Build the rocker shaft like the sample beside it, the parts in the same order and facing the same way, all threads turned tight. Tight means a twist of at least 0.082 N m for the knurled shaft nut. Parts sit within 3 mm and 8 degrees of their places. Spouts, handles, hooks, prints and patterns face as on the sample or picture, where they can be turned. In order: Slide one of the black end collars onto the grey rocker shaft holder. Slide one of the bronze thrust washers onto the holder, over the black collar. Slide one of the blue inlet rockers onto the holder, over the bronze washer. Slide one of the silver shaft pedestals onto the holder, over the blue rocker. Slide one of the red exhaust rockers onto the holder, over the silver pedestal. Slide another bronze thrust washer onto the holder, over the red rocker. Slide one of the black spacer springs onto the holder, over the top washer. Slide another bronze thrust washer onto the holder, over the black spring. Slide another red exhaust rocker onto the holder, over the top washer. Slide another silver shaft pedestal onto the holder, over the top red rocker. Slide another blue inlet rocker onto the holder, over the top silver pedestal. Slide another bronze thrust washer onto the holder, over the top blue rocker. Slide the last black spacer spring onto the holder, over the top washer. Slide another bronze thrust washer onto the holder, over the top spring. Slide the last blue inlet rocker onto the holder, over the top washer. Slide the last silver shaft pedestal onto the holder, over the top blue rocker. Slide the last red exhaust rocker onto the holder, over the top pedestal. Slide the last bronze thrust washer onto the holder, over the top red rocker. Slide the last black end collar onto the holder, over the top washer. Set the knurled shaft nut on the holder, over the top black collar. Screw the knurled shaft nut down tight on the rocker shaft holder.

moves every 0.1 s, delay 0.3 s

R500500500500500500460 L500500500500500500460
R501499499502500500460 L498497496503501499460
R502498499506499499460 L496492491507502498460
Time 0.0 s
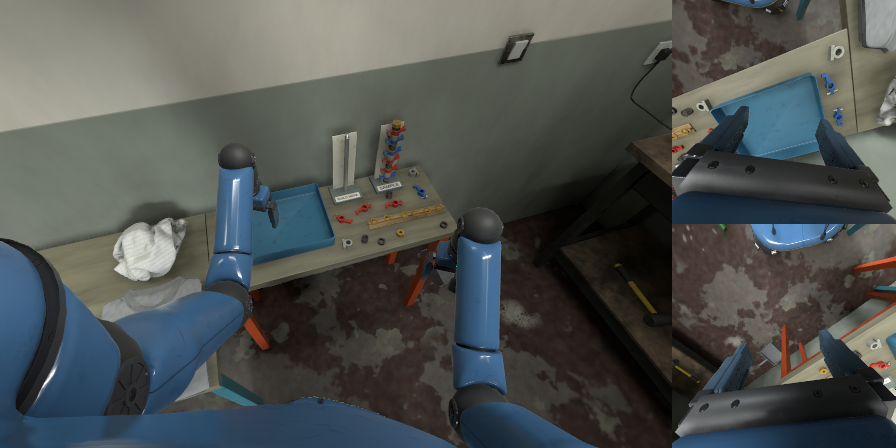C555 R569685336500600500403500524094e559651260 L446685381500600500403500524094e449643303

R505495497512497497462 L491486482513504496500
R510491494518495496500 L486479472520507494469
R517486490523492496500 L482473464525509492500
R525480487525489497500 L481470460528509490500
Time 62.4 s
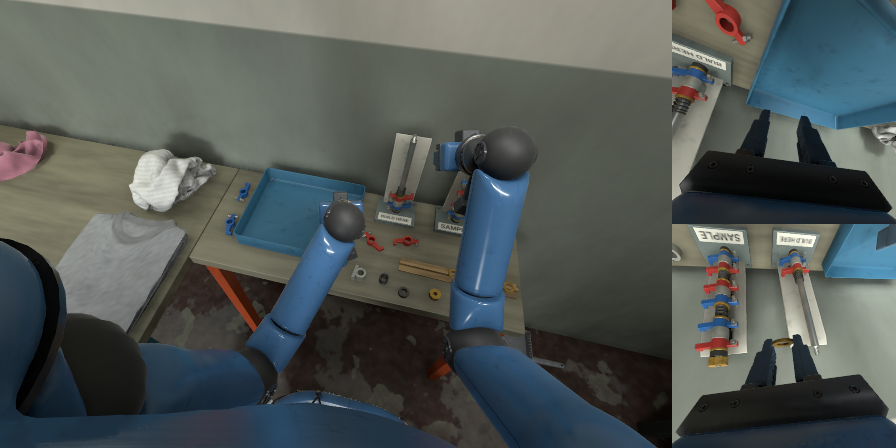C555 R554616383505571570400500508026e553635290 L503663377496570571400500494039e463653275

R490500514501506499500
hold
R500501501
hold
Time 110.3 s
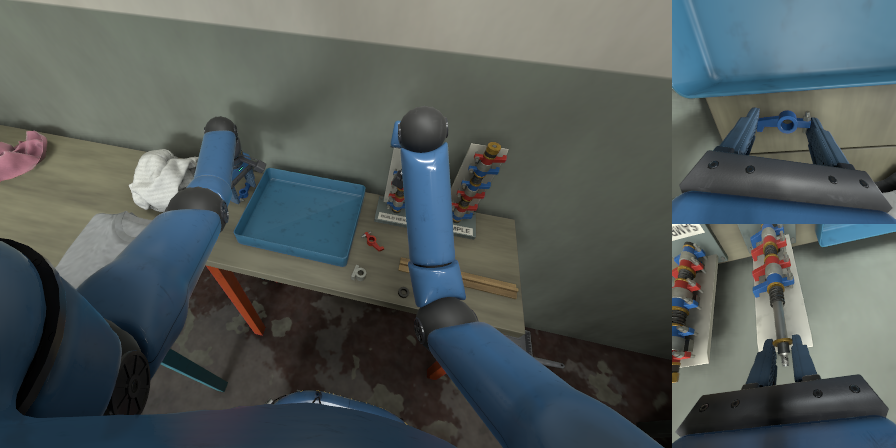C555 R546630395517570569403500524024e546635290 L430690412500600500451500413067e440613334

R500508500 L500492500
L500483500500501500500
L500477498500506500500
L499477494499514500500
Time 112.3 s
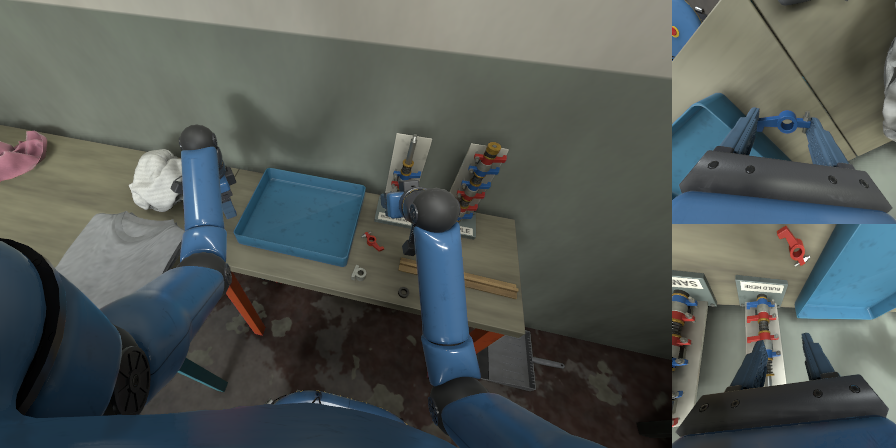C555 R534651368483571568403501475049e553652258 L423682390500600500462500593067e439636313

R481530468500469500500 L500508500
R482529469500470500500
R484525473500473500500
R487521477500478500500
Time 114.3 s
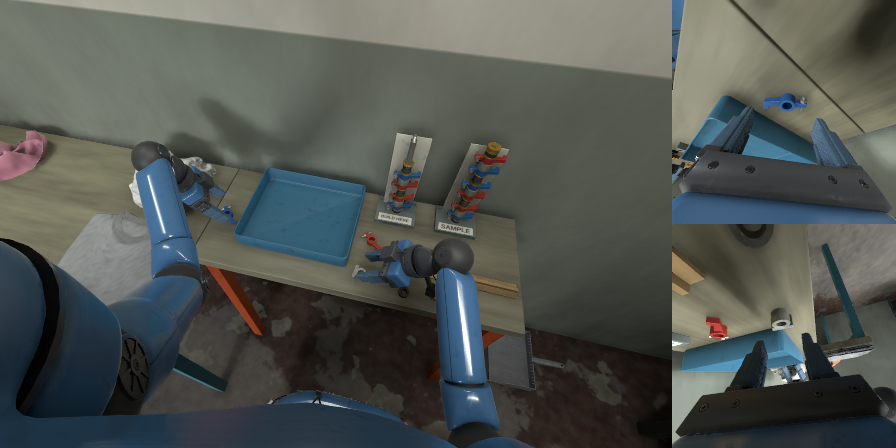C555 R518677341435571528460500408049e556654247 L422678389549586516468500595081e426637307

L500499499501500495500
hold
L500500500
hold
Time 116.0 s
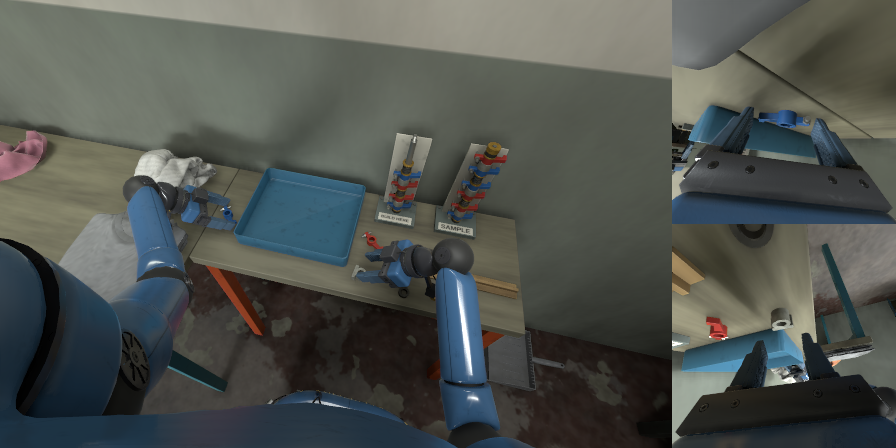C555 R518677341435571528460500408049e556654247 L424688390567571523467500594081e423636307

hold
L500498499
L500491499500500500492
L501482500
L507470501501499500500
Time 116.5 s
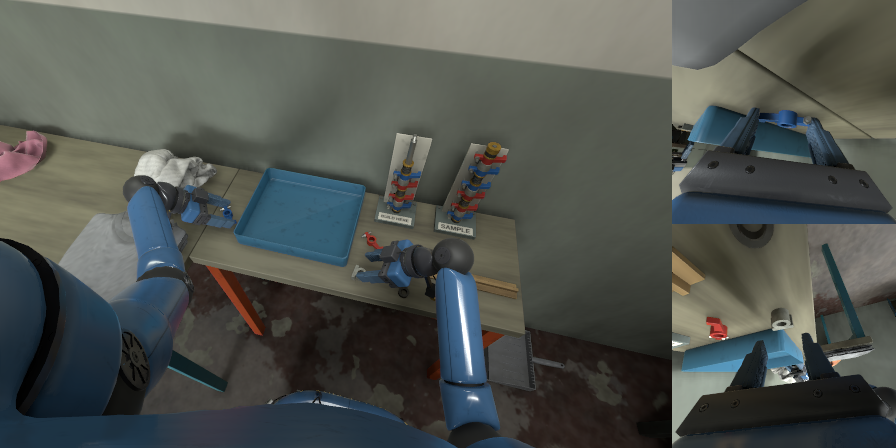C555 R518677341435571528460500408049e556654247 L424688390567571523467500594067e424636307

L516461500500497500500
L531462499500494500500
L545466500500491499500
L551468500500490499500
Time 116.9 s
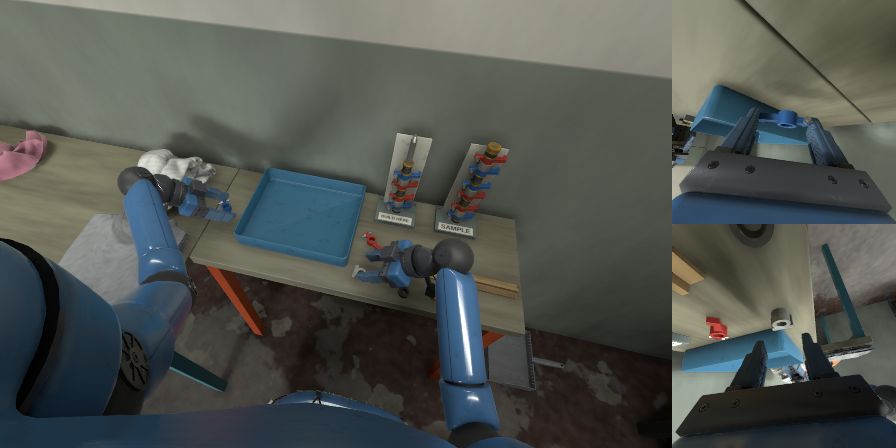C555 R518677341435571528460500408049e556654247 L429673390565571526463500593067e426639305

L552468500500490499500
L552468500500490499500
L552468500500490499500
L552468500501490499500
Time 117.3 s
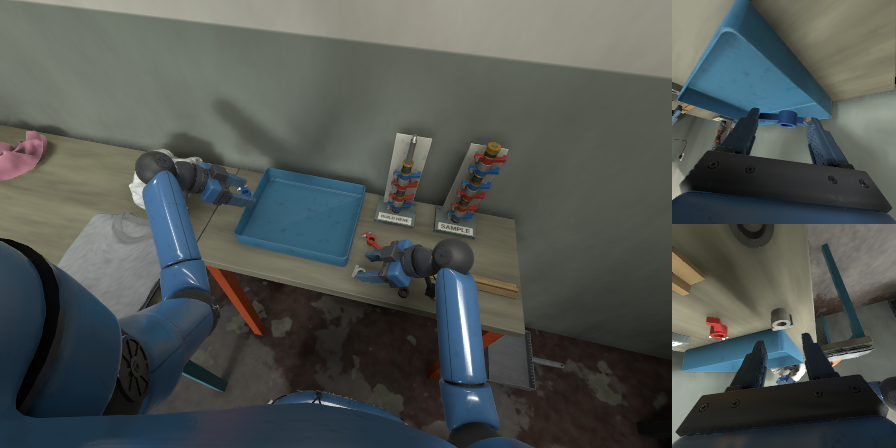C555 R518677341435571528460500408049e556654247 L451659390560571536449500586067e437645298

L552468500500489500500
L552468500500489500500
L552468500500490499500
L551468500500490499500
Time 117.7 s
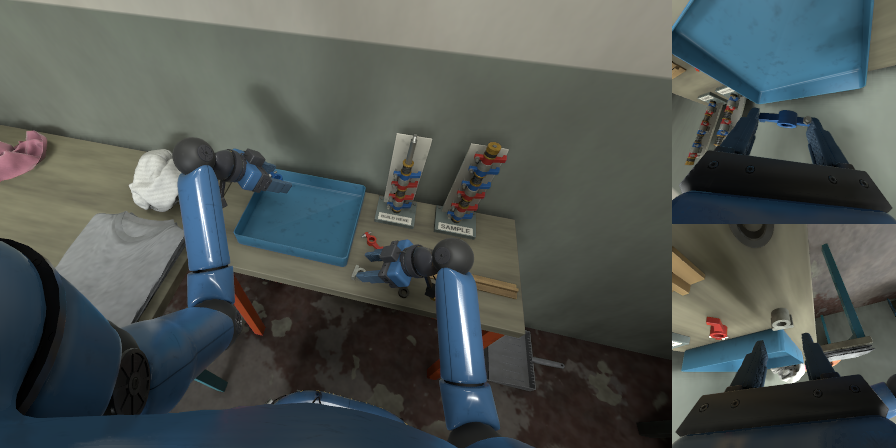C555 R518677341435571528460500408049e556654247 L475645390553571545435500576067e447647296

L551468500500490500500
L552468500500490500500
L552469500500489499500
L552469500501489499500
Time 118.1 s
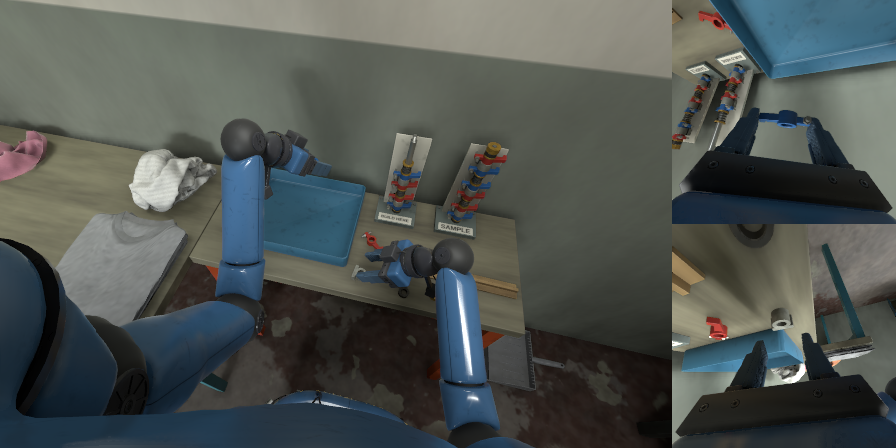C555 R518677341435571528460500408049e556654247 L495633390547571553425500566067e458645300

L552470500501489500500
L554474502500488500500
L555479505500487500500
L551487507500487500500
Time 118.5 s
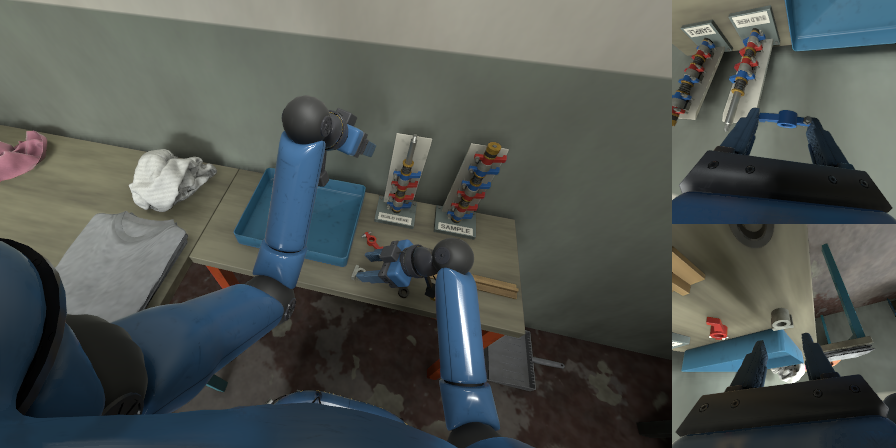C555 R518677341435571528460500408049e556654247 L522618390536571561414500550067e474638307

L544494507500488500500
L531498506500492500500
L518499504501495500500
L507500502
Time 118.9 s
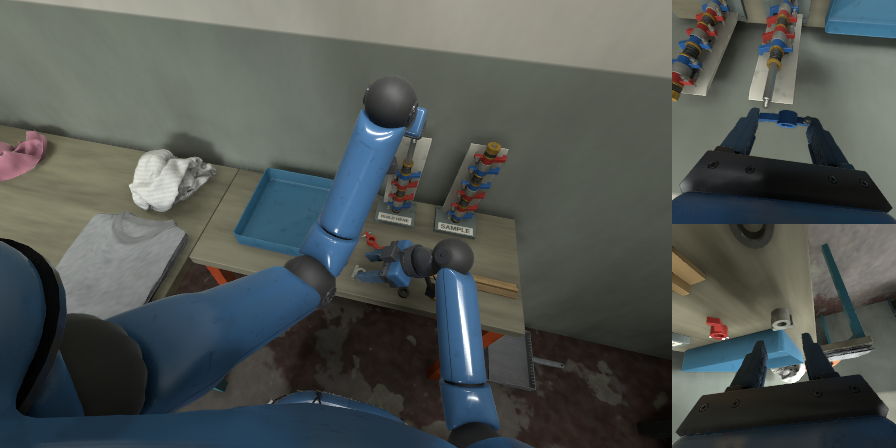C555 R518677341435571528460500408049e555654247 L543613393523571566406500533067e492627309

L501500500500500499500
hold
hold
R496506501 L500506501
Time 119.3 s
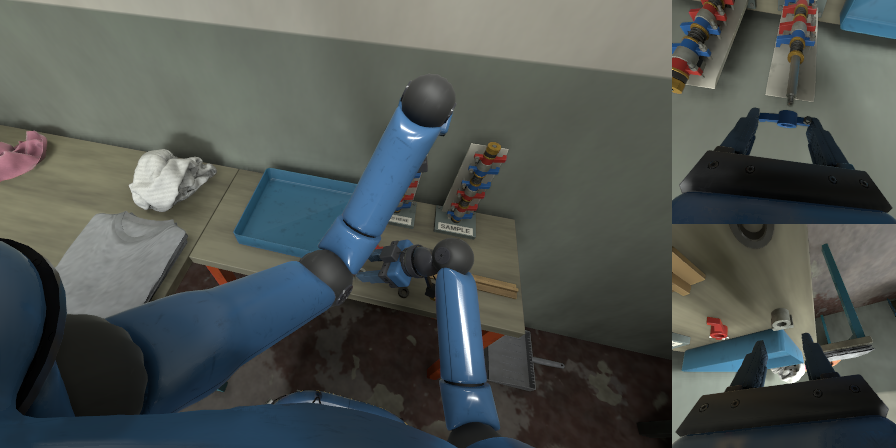C555 R518677341435571528460500408049e556654247 L547613393521571568405500530067e495625309

R493512502 L500512501
R492517503 L499515500
R493521503 L499517500
R496518502 L500519500
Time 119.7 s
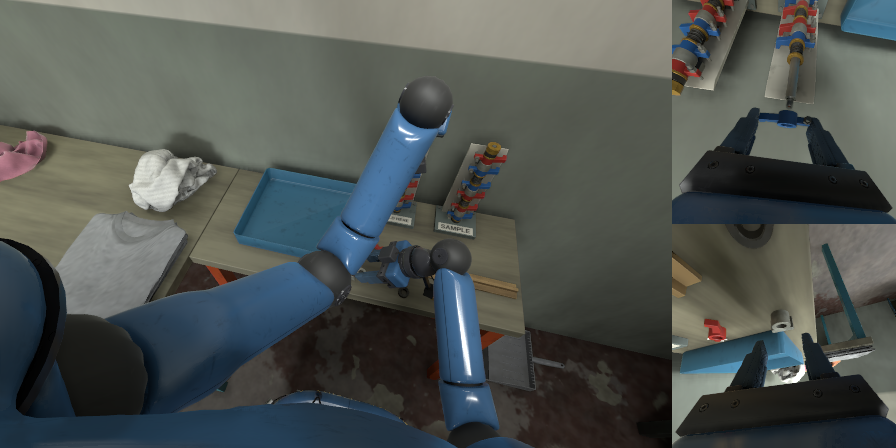C555 R516680341435571528460499408049e555654247 L546616394522571567405500530067e494626309

R499512500 L500523499
R500507500 L500530500
R500503500501500500480 L500533500
L499526500
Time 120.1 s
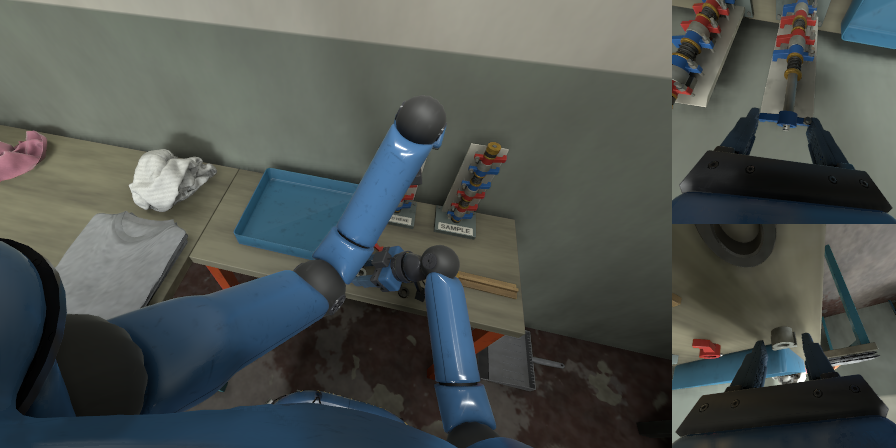C555 R514687342435571528460499408049e555654247 L546625394522571567405500530067e492630305

L500516500500500500514
L500508500
hold
hold
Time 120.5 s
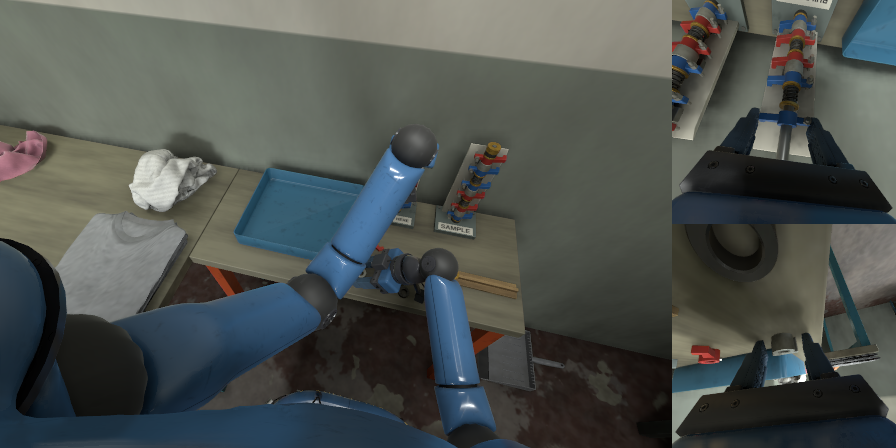C555 R515688342435570528460500408035e555654246 L546637394521571567405500530067e489635302

hold
R500500500500500500492
L499499498
L497498491
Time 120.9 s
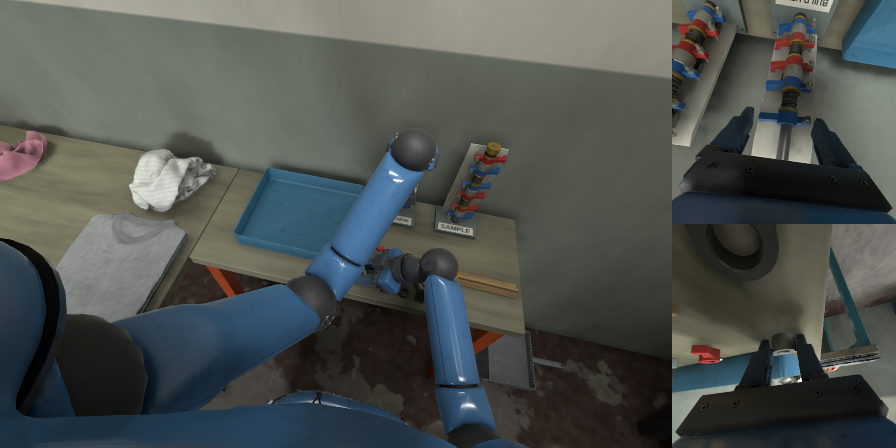C555 R515688342435570528460500408035e555654246 L546637394521571567405500530081e488635302

R500498500 L494497483
R500491499 L487497475500503500500
R500480500 L478500472500508500500
R503464505500505499500 L464509479500517500500
R506450512499511499500 L453517488500527500500
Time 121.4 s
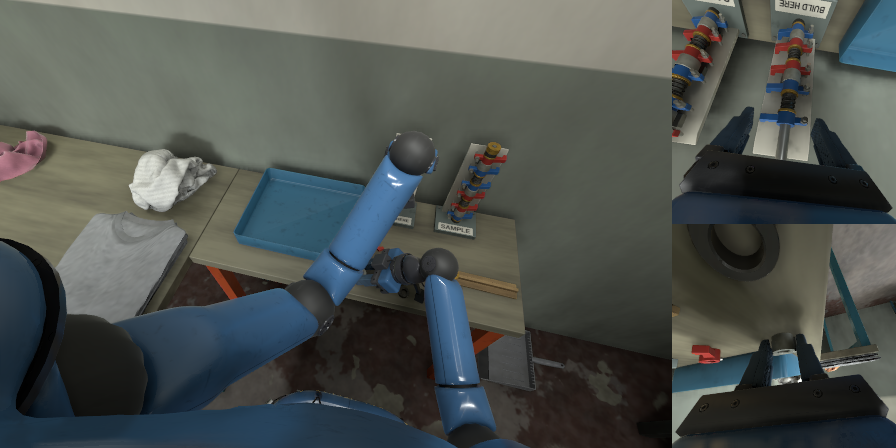C555 R515687342435570528460500408035e555654246 L544636389522571567405500531081e486638298

R510446521499518500500 L446520492499532500500
R515447528500524500500 L444520493500533500500
R517447531501527500500 L449519493500531500500
R518447531501527501500 L457517494500527500500
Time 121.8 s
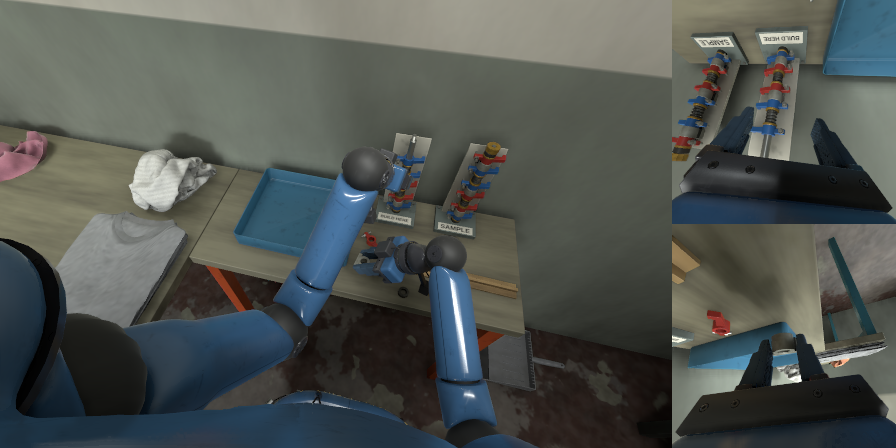C555 R518666348441571538446500416035e555654251 L524642380545571554423500564081e468647291

R518447530500527501500 L469512496500519500500
R518447530500527500500 L482506497500511500500
R518447531500528500500 L492503499500505501500
R518448532500528500500 L498501500500502501500
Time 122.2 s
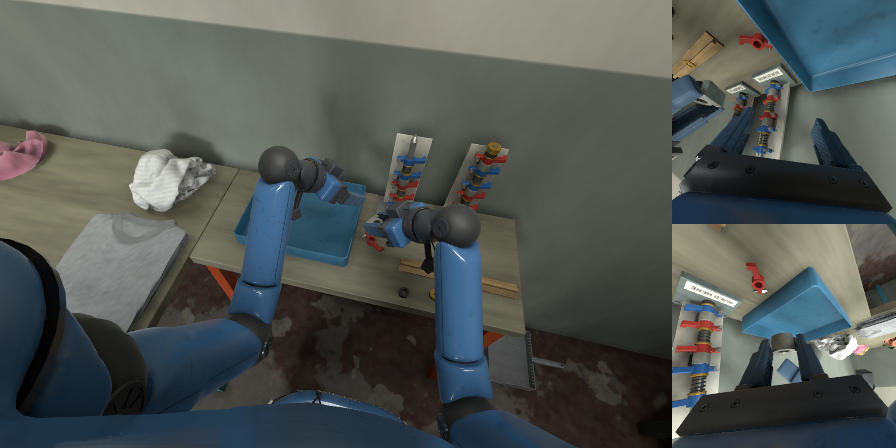C555 R525646360458571557419500441035e553650263 L506649378562570534452500588081e456649291

R520453535500528500500
R523460539500529500500
R525474542500527499500
R524487540500523499500
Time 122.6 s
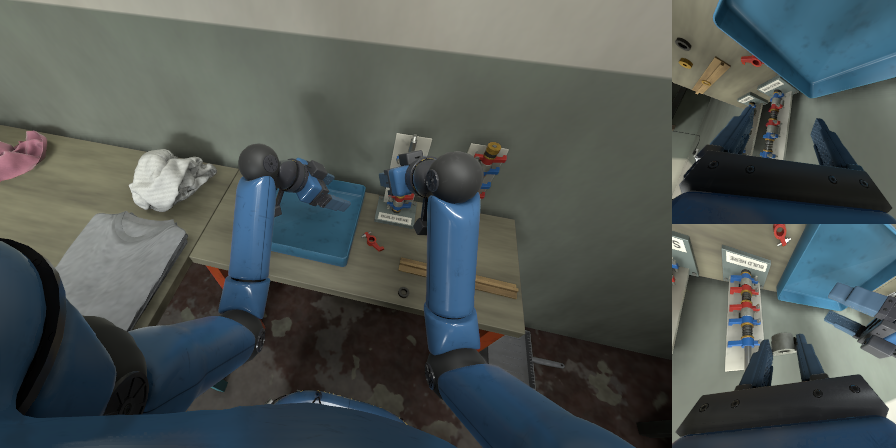C555 R533623374486571569402500480035e548639284 L503650377564571529459500591081e455649292

R518495530501517500500
R512500518501510500500
R506501507
R501500501
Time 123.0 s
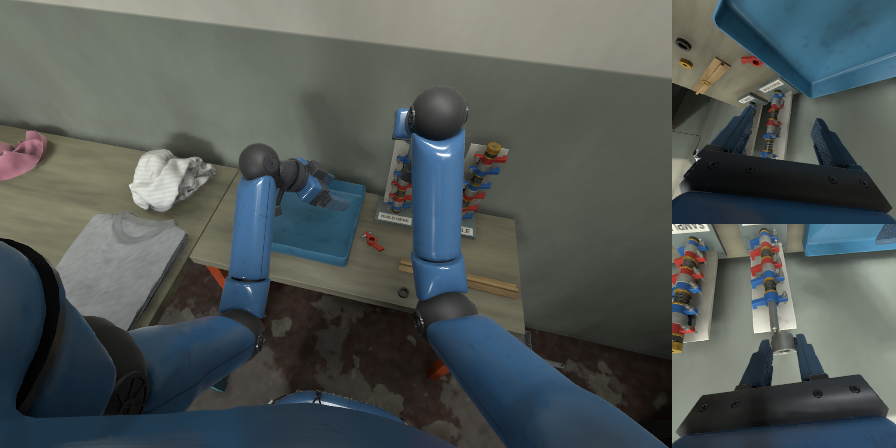C556 R544612392515571569402500521035e545628297 L503650377564571529459500591081e456649292

hold
hold
hold
hold
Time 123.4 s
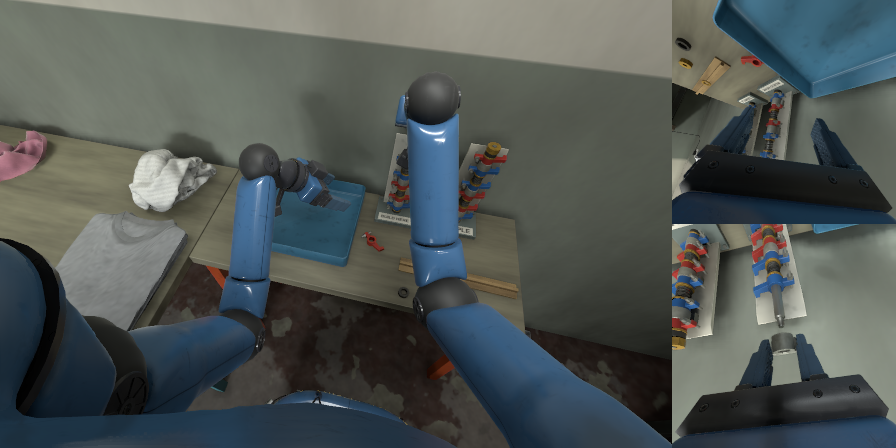C555 R546612395517571569403500524035e545627298 L503650377564571529459500591081e455649292

R500505500
R500511500
R501514500
R500515500
R500516500
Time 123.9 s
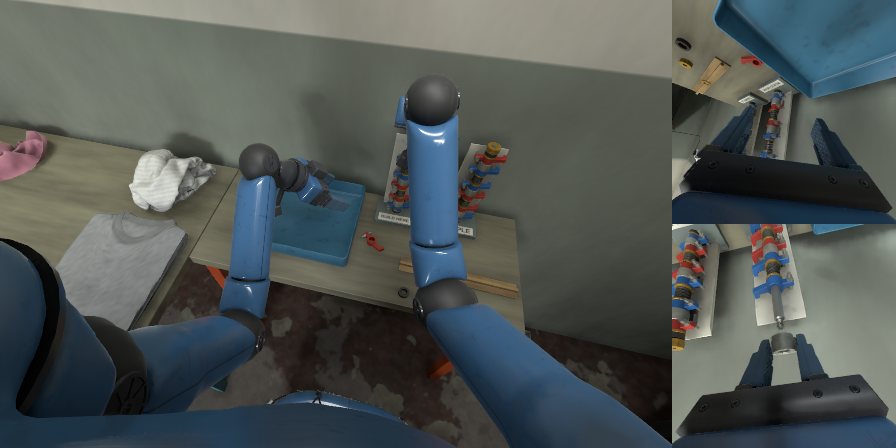C555 R546614395517571569403500524035e545628297 L503650377564571529459500591081e455649292

R500517500
R500523499
R500526500
R500522500
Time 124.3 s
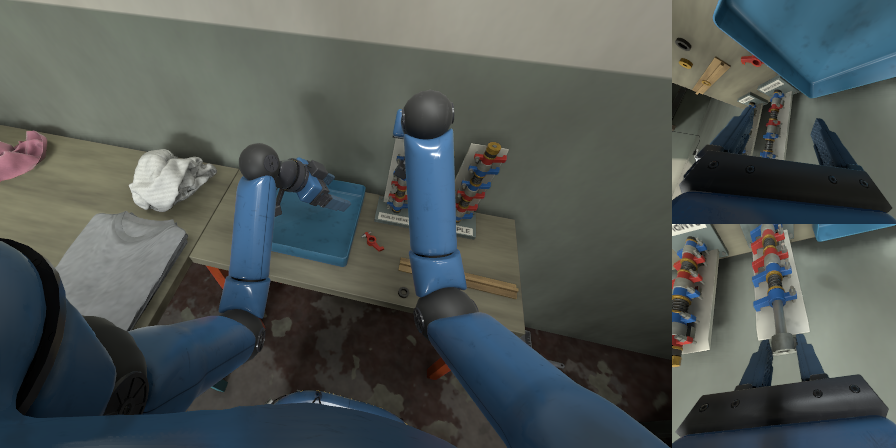C555 R546621395517571569403500524035e546631293 L503650377564571529459500591081e455649292

R500513500500500500515
R500506500
hold
hold
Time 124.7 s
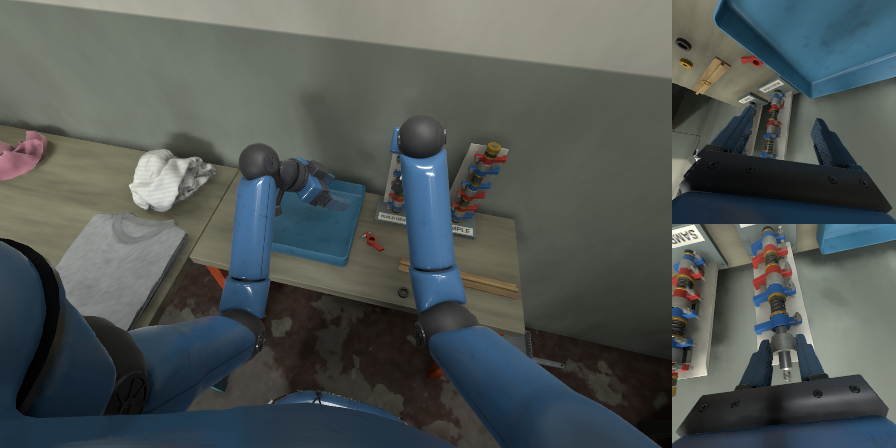C555 R546632395517571569403500524035e546635289 L503650377564571529459500591081e455649292

R500499498 L500501499
R498498491 L504505497498500504500
R496497483 L510511495496500509500
R497499472500498500500 L519522492493500516500
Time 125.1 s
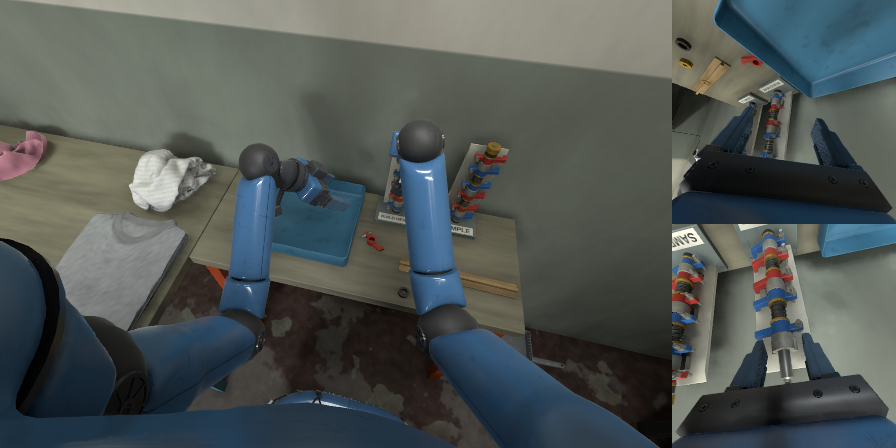C555 R546632395517571569403500524050e546635289 L503650377564571529459500591081e455649292

R501504464500495500489 L527532488490500522500
R512517462500489500500 L532536485488500526500
R524530464500482500500 L532538485487500528500
R529537464500478500500 L530535487488500526500
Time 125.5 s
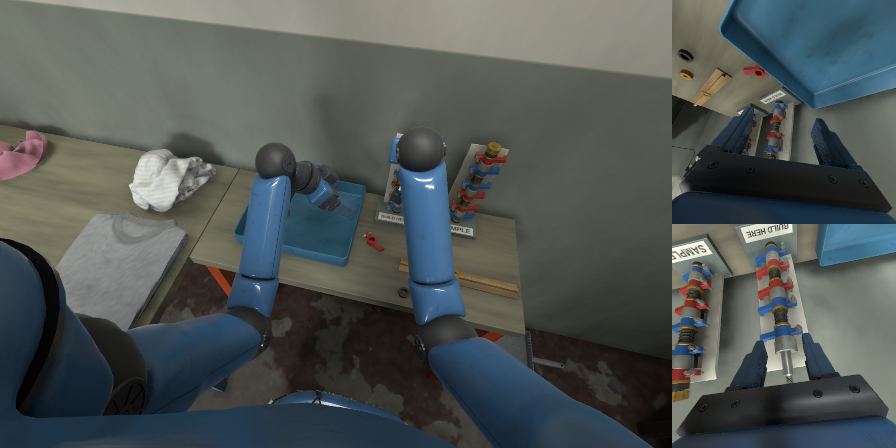C555 R545632383514571569402500520050e547641281 L511660374546586521459500591081e463647294

R530538463500477500500 L525529489490500522500
R529538462500477500500 L517520491493500515500
R529538462500477500500 L510511494496500509500
R529537462499477500500 L504505497
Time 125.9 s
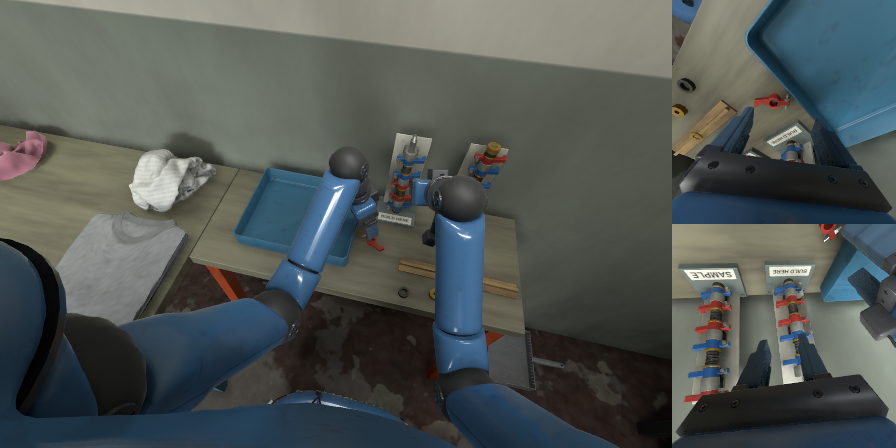C555 R554645369495571571400500493039e557651259 L522674368512599505459500591081e477640301

R528537463500478500500
R526534466500479500500 L500500500500500500500
R522529471500482499500
R515521480500488499500
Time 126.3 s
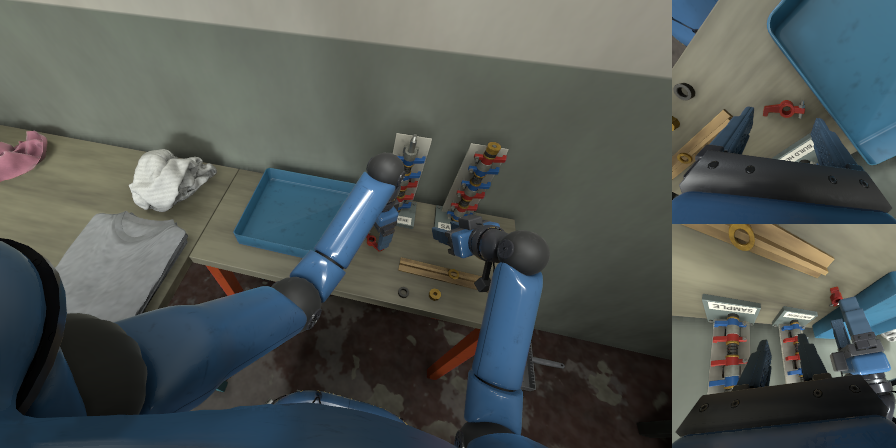C555 R568662352471571565409500459039e560655244 L526679366500600500459500591081e482638302

R509512489499493500500 L499500500
R504505495499496500500 L499500500
R501501498
hold
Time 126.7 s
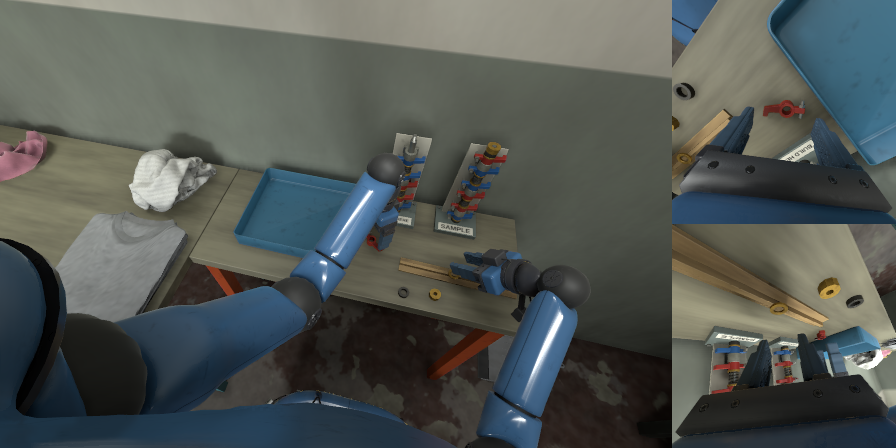C555 R576674340457570556421500439039e561655242 L526679366500600500459500591081e482638302

hold
R500500500 L500506500
L500513500
L500518500
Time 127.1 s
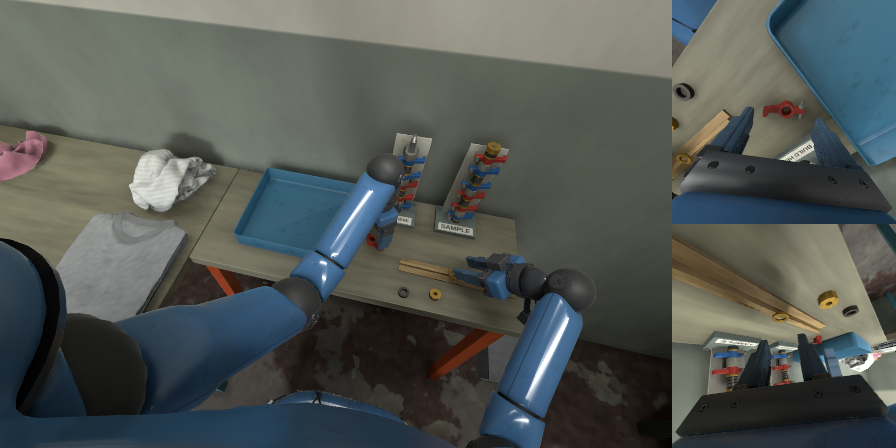C555 R577674339456571555422500437039e562655242 L526679366500600500459500591081e482638302

L500520500
L500517500
L500512500
L500506500
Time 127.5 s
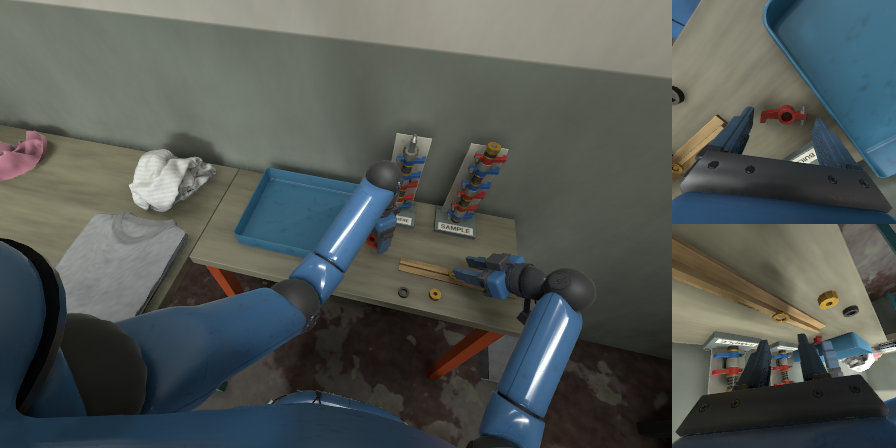C555 R577674339456571555422500438039e562655242 L526688366500600500459500591081e481638301

L500502500500499500482
hold
L500500500
hold
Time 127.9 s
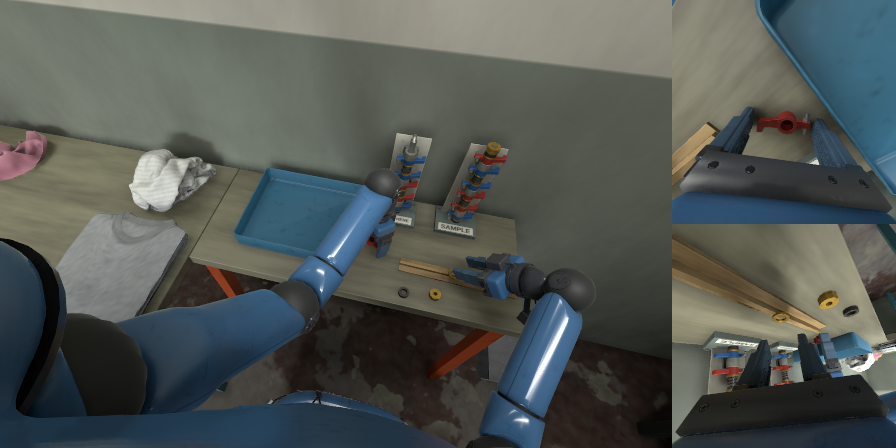C555 R577674339456571555422500438039e562655242 L526690366500600500458500591081e481639301

hold
hold
L500499499
L503494500500497500493
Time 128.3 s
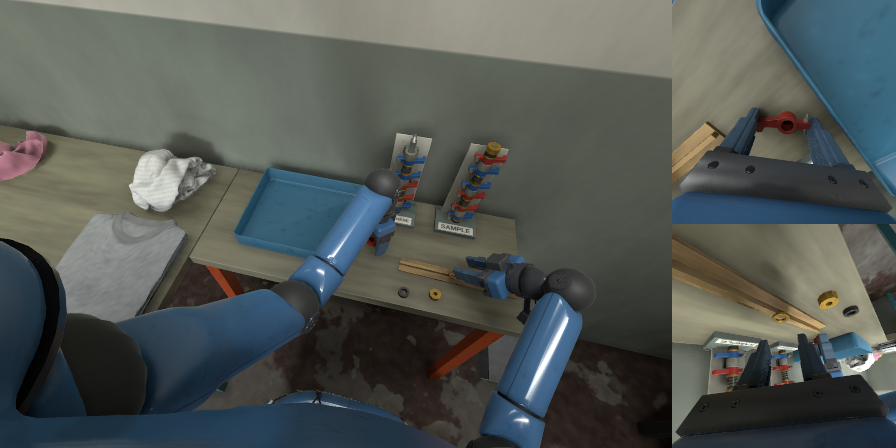C555 R577674339456571555422500438039e562655242 L526690366500600500458500591068e481639301

L508489500500491500504
L518491501500480500500
L526497502500471500500
L520504501500477500500
L510509500500489500514
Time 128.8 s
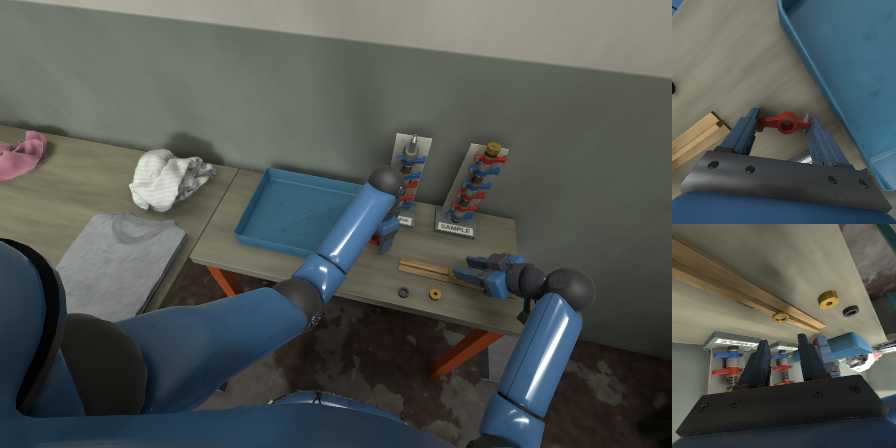C555 R577674339456571555422500438039e562655242 L531687367500600500444500583067e484637303

L503507500
hold
hold
L500499500
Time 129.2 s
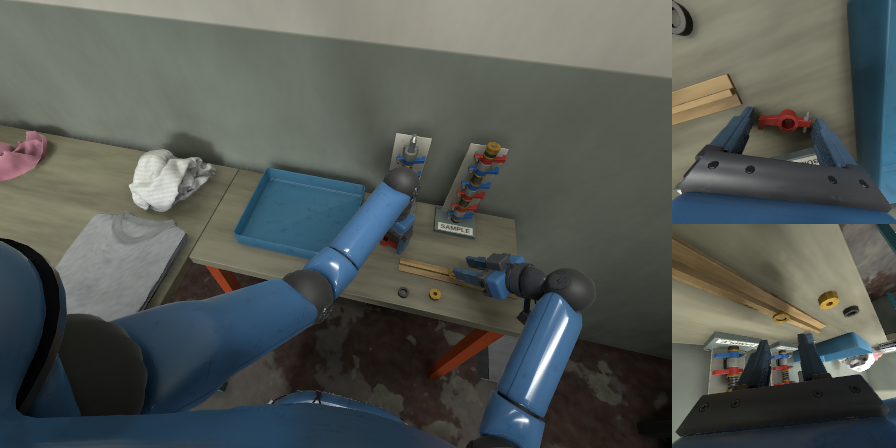C555 R577675339456571555422500438039e562655242 L536690367499600500427500568081e487634304

L500492500
L500484500501500499500
L499479500503499497500
L498479499506500495500
